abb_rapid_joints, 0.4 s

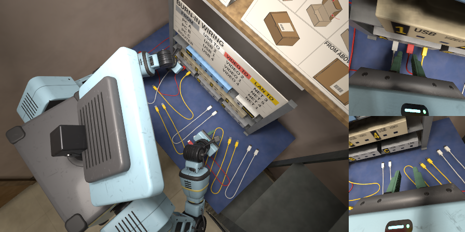R joints 24 33 -35 130 1 -83 45, 454 -202 145, 76 -1 -65, 1 -100 2, 33. L joints 48 23 -35 86 24 -82 30, 589 223 80, 46 0 -89, -1 -100 -1, 26. Torso joints 502. Base. Camera 168 -220 1166, 19 21 -96, 76 -65 0
T_ROB_R: MoveAbsJ [24.2,32.5,-34.5,129.8,1.0,-82.8,44.9], vmax, fine, tool0;
T_ROB_R: g_MoveTo 32.9;
T_ROB_L: MoveAbsJ [48.4,22.7,-35.4,85.9,24.5,-81.7,30.0], vmax, fine, tool0;
T_ROB_L: g_MoveTo 25.7;
Set_torso [501.7];
Set_base [0.0,0.0,0.0];

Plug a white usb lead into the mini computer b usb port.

T_ROB_L: MoveAbsJ [51.2,11.7,-40.5,84.8,18.6,-88.8,37.1], vmax, fine, tool0;
T_ROB_L: g_MoveTo 28.7;
Set_base [0.2,0.0,0.0];
